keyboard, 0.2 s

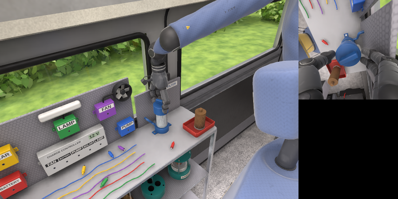R 17 517 763, 1 100 0, -33 0 94, 75, tips 0 -49 176, 15 48 178, -15 48 178. Camera 676, -4 54 84, 100 7 0

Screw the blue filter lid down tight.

> x10 thumb 0 3 -4 index 0 -3 -4 middle 0 -3 -4
